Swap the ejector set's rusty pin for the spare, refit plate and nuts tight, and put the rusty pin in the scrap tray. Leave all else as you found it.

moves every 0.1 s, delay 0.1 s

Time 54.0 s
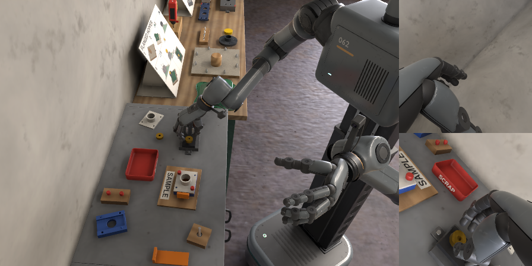C546 R493731472500600500402500481031t517525623i526573625m506573625r487540567e579679544 L543634348400507504505514599096t517513622i529394623m506393625r482393621e660692379

R499500499 L500501500
R499502499t500498500
R500506499
R501510499
R501511500
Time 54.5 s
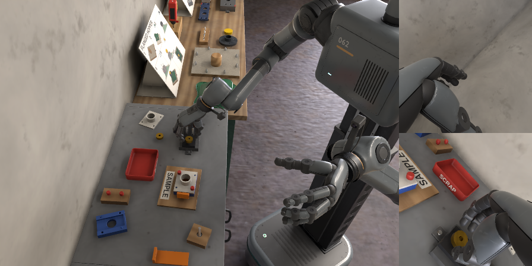C546 R493732472500600500402500481036t517521624i526573625m506573625r487540567e579679543 L543634348400507504505514599096t517513622i529394623m506393625r482393621e661692379

R500508500
R498504500
R496501500
R496500501
R496500503
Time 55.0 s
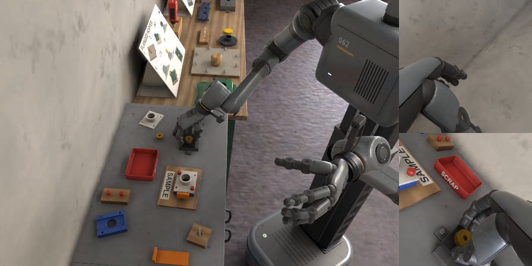C546 R492735472500600500402500481036t517520624i526573625m506573625r487540567e579680542 L543634348400507504505514599096t517513622i529394623m506393625r482393621e661692379

R496500504
R494500505
R491500507
R488500507t499503500
R483500503t499505500 L499500500
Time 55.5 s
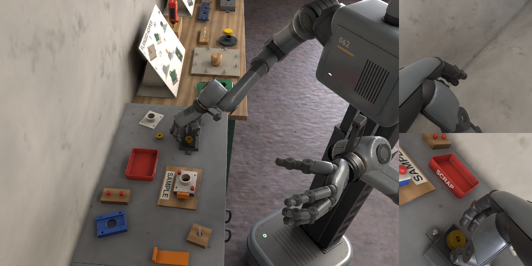C546 R489735475500600500402500482041t517516624i526573625m506573625r487540567e577679543 L544634348400507504505514599096t517513622i529394623m506393625r482393621e661692379

R481499496t500507499
R484499486t502509499
R492499479t504510499
R503500477t506507500
R514499478t510505500
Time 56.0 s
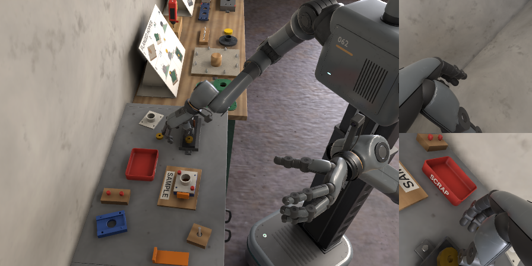C546 R482735472500600501402500481033t509524622i526573625m506573625r487540567e572680539 L543634349400507504505514599096t517513622i529394623m506393625r482393621e661691379

R521500487t509497501 L503500497
R522501500t506493502e512499508
R516500513t502492502 L501499502
R506500520t498495501 Le501499497
R495501521t496496500
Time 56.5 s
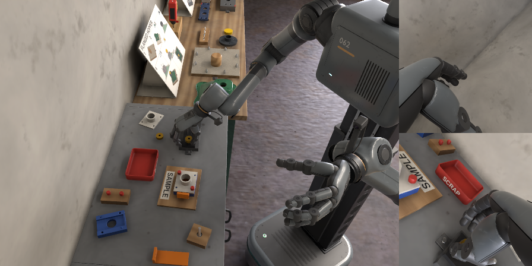C546 R491735470500600500402500481034t523523624i526573625m506573625r487540567e575681540 L544634348400507504505514599096t517513622i529394623m506393625r482393621e661692379

R487501518t493499499 L498501500
R481501508t493503499
R479500497t496506499
R483499487t499508499
R492499479t502510499 L500500499
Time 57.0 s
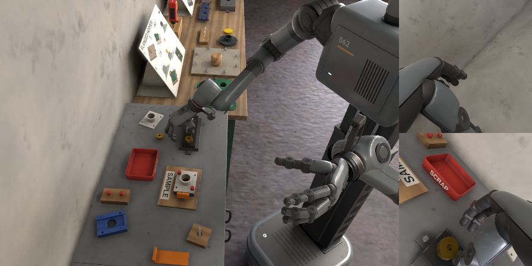C546 R484735475500600500402500482042t512514623i526573625m506573625r487540567e574679542 L543634349400507504505514599096t517513622i529394623m506393625r482393621e661691378

R503499476t506510500
R513499478t509507501
R520499484t513500502 L503501496
R523500497t509492502
R518501511t505488502 L502499500
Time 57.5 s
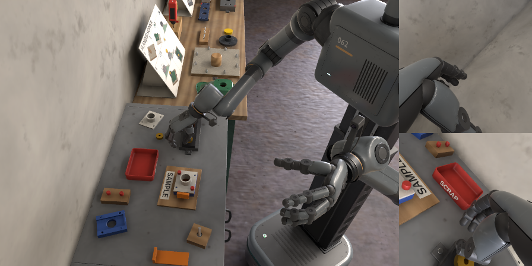C546 R487734466500600500402500481025t518532622i526573625m506573625r487540567e573681538 L543634348400507504505514599096t517513622i529394623m506393625r482393621e661691378

R508501521t501489502 L500498504
R496501523t499491501 L498499505
R487501519t496494500e495492509 L497500502
R481501508
R479500497t495504500
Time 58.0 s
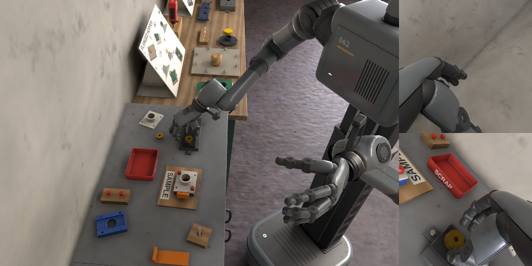C546 R488735475500600500402500482044t520513624i526573625m506573625r487540567e577679543 L543634349400507504505514599096t517513622i529394623m506393625r482393621e661691378

R484499486t497508500
R491498478t500513500 L500501499
R501498475t506515500 L500501498
R510498475t512517500
R517498479t515517500 L501501495
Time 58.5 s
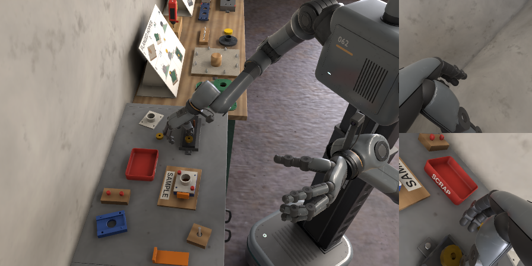C546 R484735472500600501402501481043t501513622i526573625m506573625r487540567e572680540 L543634350400507504505514599096t517513622i529394623m506393625r482393621e661691378

R520498485t520515500 L503502493
R518498493498501500500t524513501
R508497502t524516500
R494499512t517516498
R484500518 L494500502
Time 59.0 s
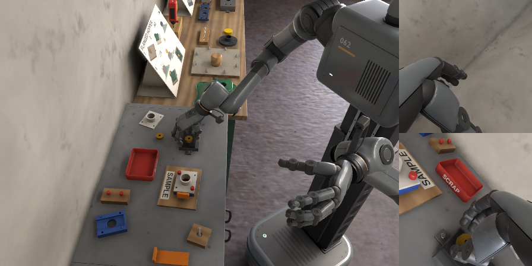C546 R492735470500600500402500480034t523523624i526573625m506573625r487540567e577680542 L545634347400507503504514599096t517513622i529394623m506393625r482393621e662691378

R478500513t505510498 L494499506
R476500505t498513498e484498495 L495500505
R478500495501501501500t492518498e484501491
R483500488t488523497e487504488
R493501486t486523497e494505489
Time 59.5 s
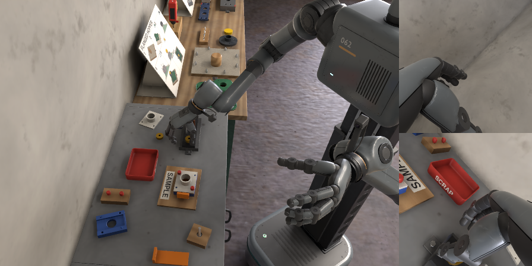C546 R485734471500600500402500481038t536519623i526573625m506573625r487540567e572679541 L544634348400506503504514599096t517513622i529394623m506393625r482393621e661691379

R507501488t489508498e502505494
R518499493t491492502e508503501
R521498500t493488502 L506498499
R516499510t494487503
R509501518t494487502 L501500499
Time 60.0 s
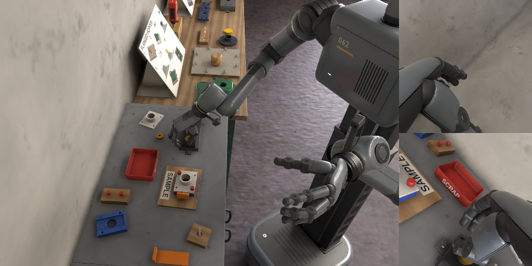C546 R490734468500600500402500482028t521529622i526573625m506573625r487540567e574681539 L543634348400507504505514599096t517513622i529394623m506393625r482393621e660692378

R503501518t494490501
R501501512t494494500
R503500501t499500500
R506500495t501503500
Rt502504500
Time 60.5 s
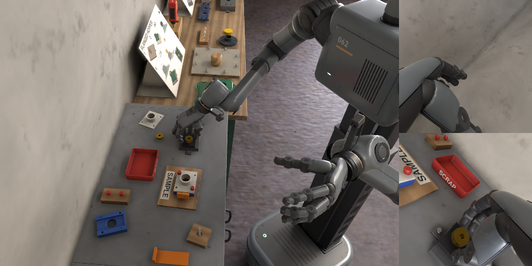C546 R492735473500600500402500482040t515517624i526573625m506573625r487540567e578679544 L543634349400507504505514599096t517513622i529394623m506393625r482393621e661691378

R502500498
hold
hold
hold
R498500500
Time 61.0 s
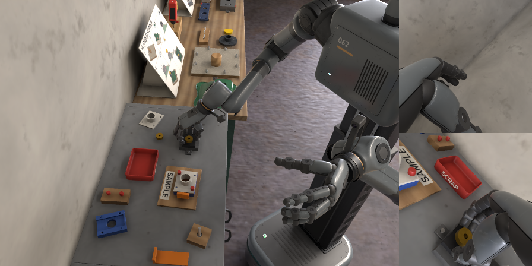C546 R493735472500600500402500481037t516520624i526573625m506573625r487540567e579679543 L543634349400507504505514599096t517513622i529394623m506393625r482393621e661691378

R497499500
R496499501
R496500503
R496500504
R495500505
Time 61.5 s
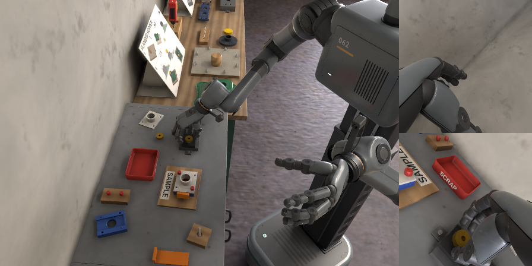C546 R492735473500600500402500481037t517520624i526573625m506573625r487540567e578679543 L543634348400507504505514599096t517513622i529394623m506393625r482393621e661691378

R492500507
R489500507
R484500503t501504499
R481500497
R484499488t502507499
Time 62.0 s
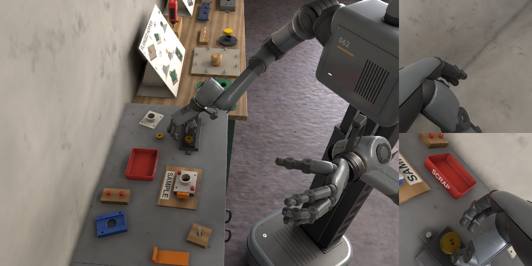C546 R486735476501600500402501481042t515515624i526573625m506573625r487540567e575678543 L543634349400507504505514599096t517513622i529394623m506393625r482393621e661691378

R491499480t504509499
R502500477t505507499
R512499477t509506500
R520499484t510499501
R523501497t506493502e512499506 L503500498
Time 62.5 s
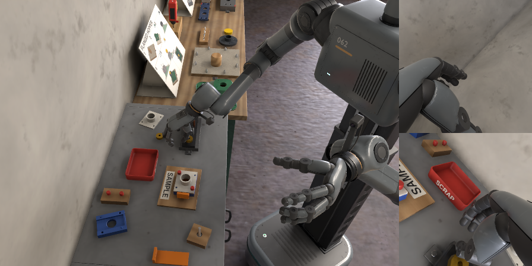C546 R484734467500600500402500481027t517530621i526573625m506573625r487540567e571681538 L542634348400507504505514599096t517513622i529394623m506393625r482393621e661691378

R518501511t502492502
R509500520t499494501
R497501522t496496501 L498500503
R488501519t494497500
R482500510t493502500 L498500500
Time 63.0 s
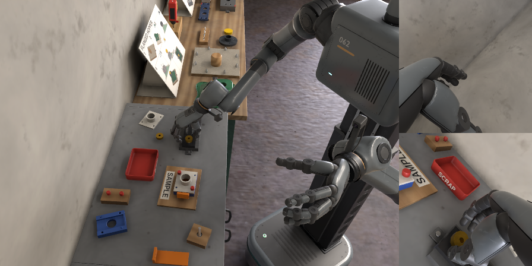C546 R490734474500600500402500481041t521516624i526573625m506573625r487540567e577679543 L544634348400507504505514599096t517513622i529394623m506393625r482393621e661691379

R479500499t495505499 L498500500
R483500488t498507499
R491500479t501506499 L500501499
R503500477
R513500479t505500501
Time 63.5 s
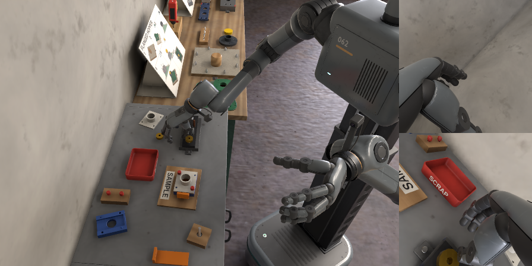C546 R482734471500600500402500481031t512526622i526573625m506573625r487540567e571679540 L542634349400507504505514599096t517513622i529394623m506393625r482393621e661691379

R520501489t505494502
R522501501t503491502
R517501513t501491501
R510501519t499492501e511492516 L500499502
R505501517
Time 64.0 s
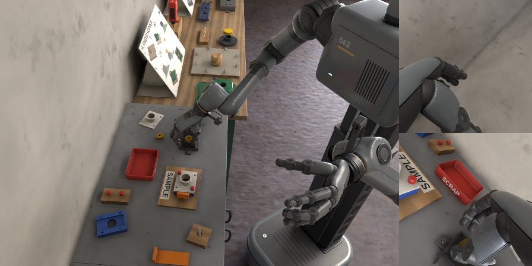C546 R491734470500600500402500482037t519519624i526573625m506573625r487540567e575680540 L544634348400507504505514599096t517513622i529394623m506393625r482393621e661691379

R502501510t498499500 L498500500
R503500501t499502500
R506500495t499503499 L501500499
R505500495
hold
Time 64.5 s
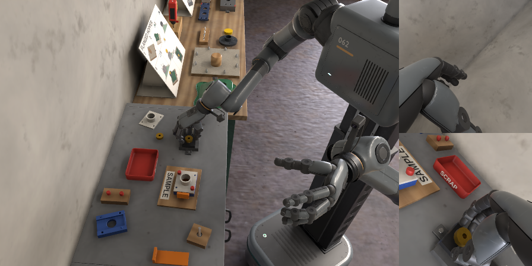C546 R493735472500600500402500481037t517519624i526573625m506573625r487540567e578679544 L543634348400507504505514599096t517513622i529394623m506393625r482393621e661691379

hold
R500500500
Rt500502500i500497500m500496499
Rt500504500i500495500m500494499
Rm500495500
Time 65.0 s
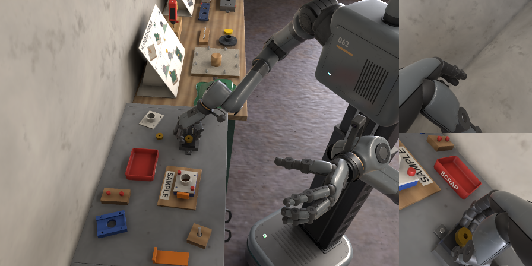C546 R493734472500600500402500481034t517521623i526572625m506571624r487540567e578679544 L543634348400507504505514599096t517513622i529394623m506393625r482393621e661691379

Rt500504500i500495500m500496500 L500500500
Rt500503500i500495500m500496500
Rt500503500i500495500m500500499
Rt500504500i500500499m500501500
Rt500503499i500498499m500498499
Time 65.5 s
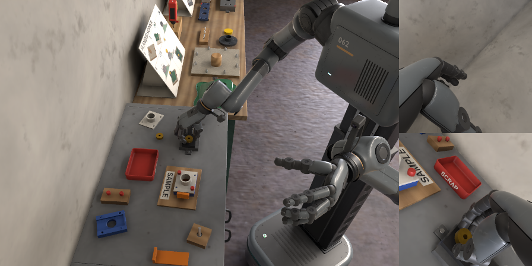C546 R493734472500600500402500481025t517525623i525566625m506567624r487540567e578679544 L543634348400507504505514599096t517513622i529394623m506393625r482393621e661691379

Rt501510498i500495499m500494499r500500498
Ri499493499r500500497
R500500500500499500500t501510497i499493498m500493498
R500500501500492500500t501511497i499493498r500500497
R501500501500484500500t501513497i499492498m500492498r500500497
